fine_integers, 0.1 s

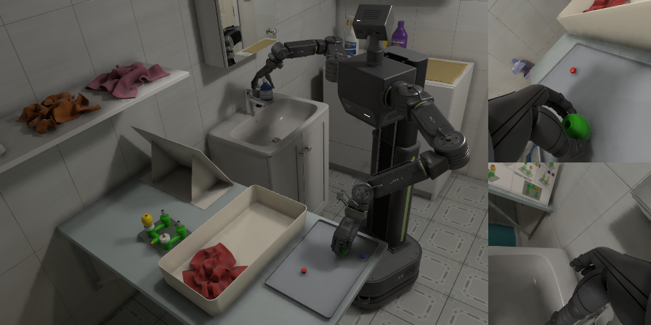R 273 -536 207, 0 0 -100, 90 -43 0, 81, tips 13 -10 103, 18 89 104, 3 90 105, -11 90 102, -24 88 86. L 543 414 34, 0 0 -100, -94 -33 0, 35, tips 13 -13 105, 20 -61 106, 5 -61 105, -8 -33 55, -18 -33 50. Base. Camera 1166 1155 1038, -33 -76 -55, -88 46 -11
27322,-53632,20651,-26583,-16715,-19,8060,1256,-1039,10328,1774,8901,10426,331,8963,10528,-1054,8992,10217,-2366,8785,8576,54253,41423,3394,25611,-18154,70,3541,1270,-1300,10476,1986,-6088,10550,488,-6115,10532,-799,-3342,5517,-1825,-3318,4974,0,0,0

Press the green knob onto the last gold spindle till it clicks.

27312,-53623,20659,-26583,-16715,-30,8060,1252,-1034,10329,1776,8898,10428,330,8961,10529,-1056,8989,10218,-2367,8783,8577,54229,41445,3372,25611,-18153,68,1943,1321,-2418,10277,1985,-5861,10449,488,-5891,10429,-799,-3392,5317,-1725,-3318,4824,4,-1,2
